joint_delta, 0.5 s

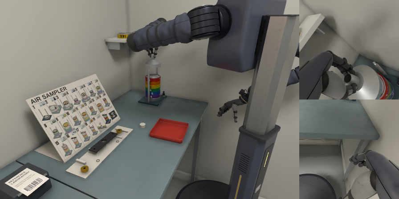R joints -57 25 -6 115 25 -18 15, 150 -202 -13, -7 37 -93, 100 -3 -8, 96, tips 15 -12 123, 21 106 124, 4 106 125, -13 107 122, -28 104 102. L joints 73 17 -71 88 41 -86 61, 622 11 327, -1 1 -100, -100 5 1, 17, tips 15 -29 124, 24 -61 125, 6 -62 125, -10 -43 56, -22 -42 51. Torso joints 845. Camera -404 827 572, 73 -56 -40, -61 -79 -1

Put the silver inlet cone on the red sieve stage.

R498501501502500500500500t500500500i500500500m500500500r500500500 L460494471479459550518485t501483495i499508498m500509496r500500500l500500500 T499
